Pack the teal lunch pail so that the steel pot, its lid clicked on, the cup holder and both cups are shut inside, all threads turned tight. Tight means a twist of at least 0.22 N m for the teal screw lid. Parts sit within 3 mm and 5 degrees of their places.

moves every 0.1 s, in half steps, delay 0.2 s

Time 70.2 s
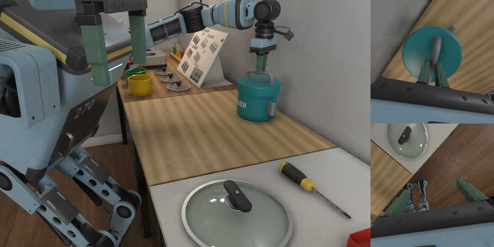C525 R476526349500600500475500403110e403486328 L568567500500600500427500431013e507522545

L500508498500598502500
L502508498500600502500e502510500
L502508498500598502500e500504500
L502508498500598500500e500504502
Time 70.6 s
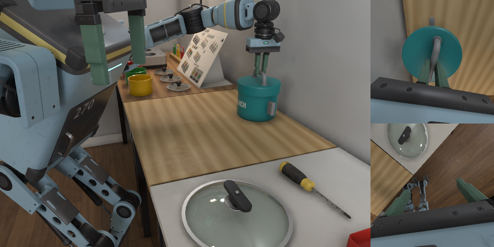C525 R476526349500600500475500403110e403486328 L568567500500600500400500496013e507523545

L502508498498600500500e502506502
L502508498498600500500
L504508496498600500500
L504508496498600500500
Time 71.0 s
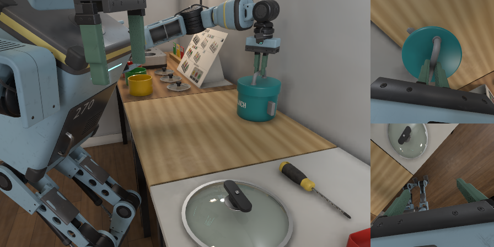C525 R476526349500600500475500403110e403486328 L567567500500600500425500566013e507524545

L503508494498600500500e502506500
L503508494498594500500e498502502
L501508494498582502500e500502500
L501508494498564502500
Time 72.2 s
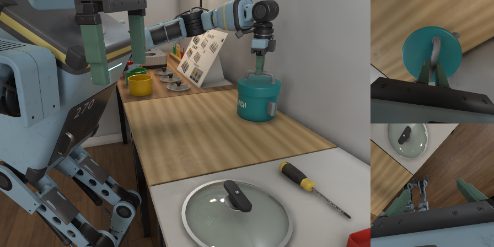C525 R476526349500600500475500403110e403486328 L567567500500600500550499587013e507526546

hold
hold
L502500498500500500500
hold
hold
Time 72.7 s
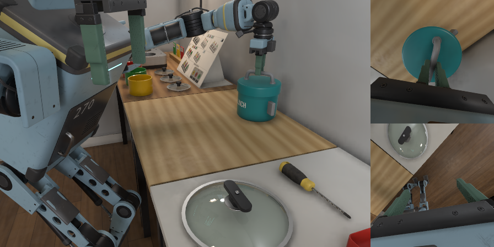C525 R476526349500600500475500403110e403486328 L567567501501600500558499581013e507527546

hold
L500500500
hold
hold
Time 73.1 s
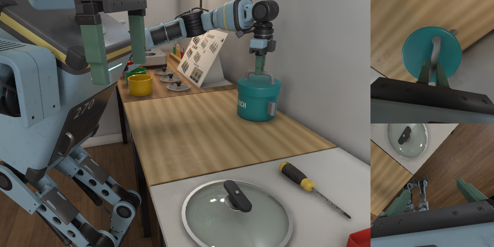C525 R476526349500600500475500403110e403486328 L567567501501600500558499581013e507527547

hold
L500500498500500500539
hold
hold
hold
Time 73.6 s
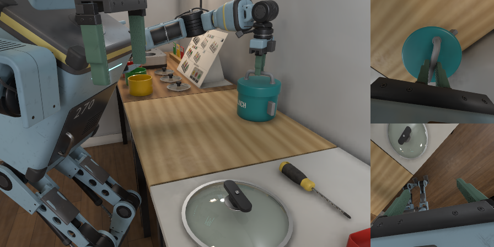C525 R476526349500600500475500403110e403486328 L567567501501600500558499581023e507527547

hold
hold
hold
L502494496500488500500
L501488492500470500500
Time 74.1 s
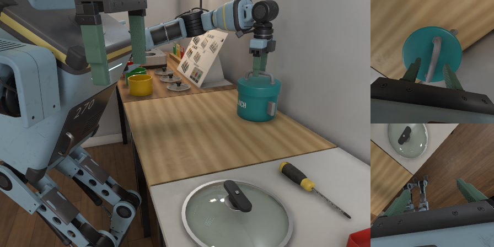C525 R476526349500600500475500403110e403486328 L567567501501600500558499581052e507527547

L501476492500442500500
L502464496500414500500e501480488
L502470498500398500500e499480490
L502486500500396500500e499488494
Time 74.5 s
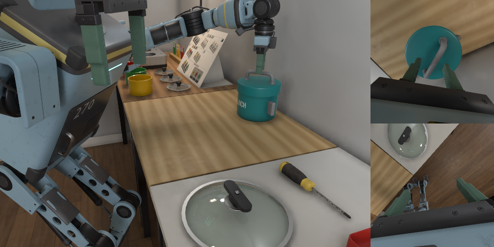C525 R476526349500600500475500403110e403486328 L567564499500600500529500596052e508526545

L502498500500396500500e498492498
L502500500500394498500
L502502500500394498500
L500502502500396500500e498494500
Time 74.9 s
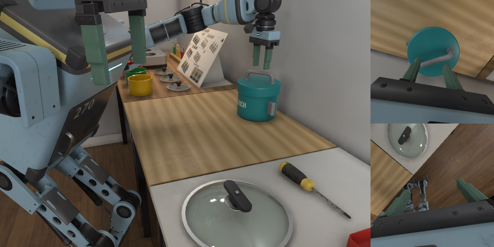C525 R476526349500600500475500403110e403485328 L568561499500600500461500592052e507523544

L500500502500396500500
L502498500500396500500
L502500500500396500500e498492498
L500502502502396500500
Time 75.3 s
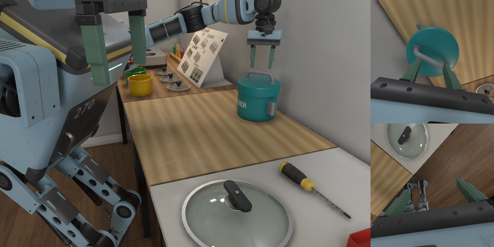C525 R476526349500600500475500403110e403486328 L568561499500600500406500535052e507522544

L500510502502394500500
L500526502500396500500e497504506
L500532502500414498500
L498526502500440498500
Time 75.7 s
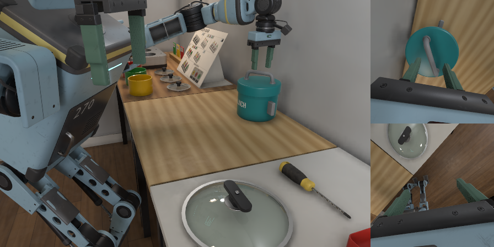C525 R476526349500600500475500403110e403485328 L568562499500600500414500448052e507521544

L498516502500466500500
hold
L502500500500498500500
hold
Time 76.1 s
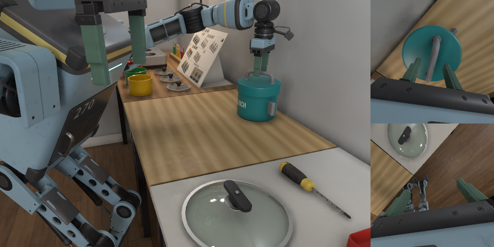C525 R476526349500600500475500403110e403486328 L568567500500600500440500420052e507522545

L500500500500500500460
L500500500500500500460
L500500500500500500460
L500500500500500500470
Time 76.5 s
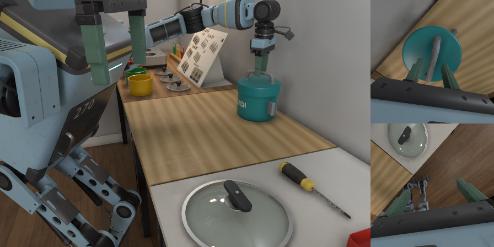C525 R476526349500600500475500403110e403486328 L568567500500600500441500419037e507522545

hold
hold
hold
L500500500500508500500
L500500498500518500500
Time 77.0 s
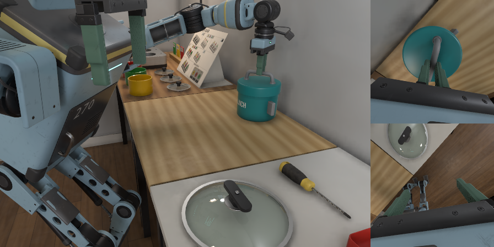C525 R476526349500600500475500403110e403486328 L568567500500600500441500419013e507522545

L500502498500524500500
L500502498500526500500
L500502500500526500500
L500504500500526502500
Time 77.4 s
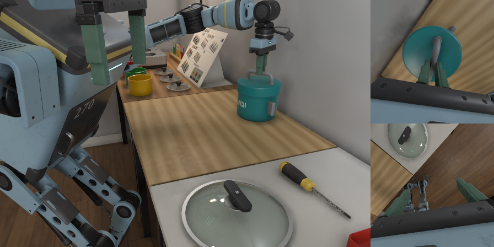C525 R476526349500600500475500403110e404486328 L568567500500600500432501426013e507523545

L500504498500526502500e500498498
L500504498500526500500
L500504498500526500500
L500506498500526500500
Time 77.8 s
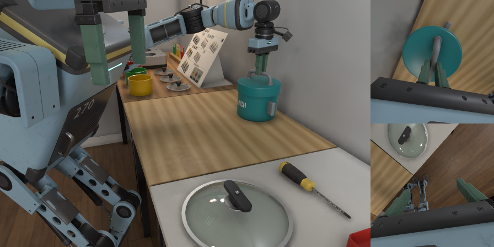C525 R476526349500600500475500403110e403485328 L568567500501600500418501443013e507523545

L500506498500528502500
L502506498500528502500
L502506498500522500500
L502506498500516500500
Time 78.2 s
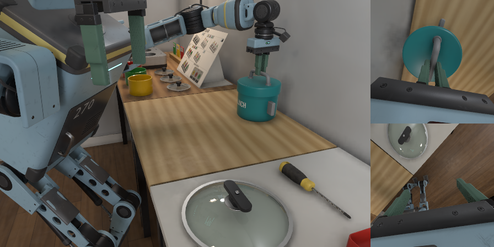C525 R476526349500600500475500403110e403485328 L568567500500600500408500460013e507523545

L502500500500500500500
hold
hold
hold
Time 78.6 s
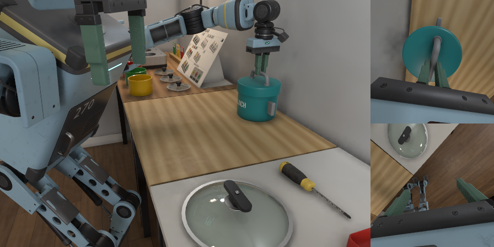C525 R476526349500600500475500403110e403485328 L568567500500600500406500466013e507524545

hold
L502502500500504500500
L502502500500508500500
L502502500500514500500
L502502500500516500500
hold
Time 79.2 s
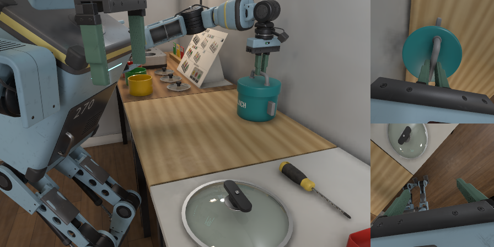C525 R476526349500600500475500403110e403485328 L568567500500600500405500468013e507524545

hold
L502502500500502500537
hold
hold
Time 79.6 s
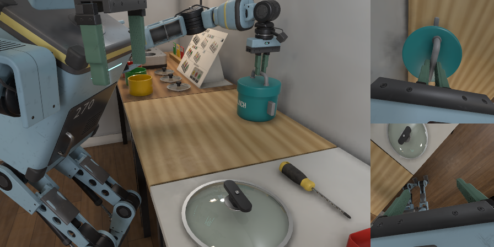C525 R476526349500600500475500403110e403485328 L568567500500600500403500474013e507524545

hold
hold
hold
L500498500
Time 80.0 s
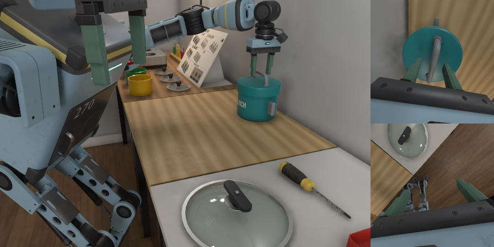C525 R476526349500600500475500403110e403485328 L568568500500600500403500475050e507524545

L500484500
L500464500
L497438506
L488418516e486464502
L468420540e471466530
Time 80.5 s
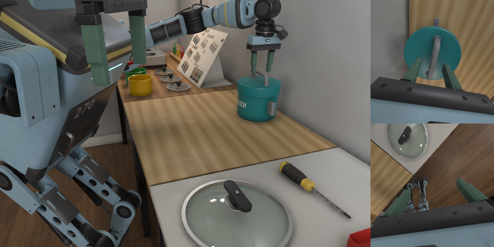C525 R476526349500600500475500403110e403485328 L568564500500600500403500475050e507523544

L451438566e460480557
L443460579
L445476577
L458488557
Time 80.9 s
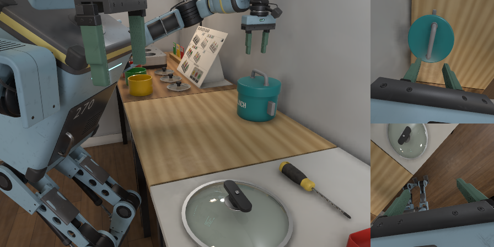C525 R476526349500600500475500403110e403485328 L562548508500600500403501475050e502517551

L474492533
L488496516
hold
hold
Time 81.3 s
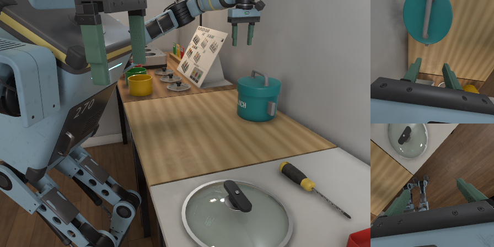C525 R476526349500600500475500403110e403485328 L552544521501600500403501475050e494518562

hold
hold
hold
hold
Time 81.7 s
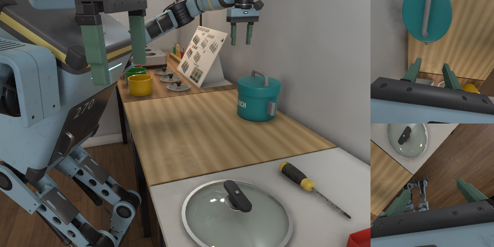C525 R476526349500600500475500403110e403485328 L552544522500600500403500475050e494518563

hold
hold
hold
hold
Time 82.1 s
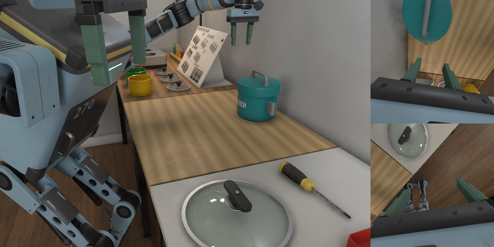C525 R476526349500600500475500403110e403485328 L552544522500600500403500475050e494518562

done
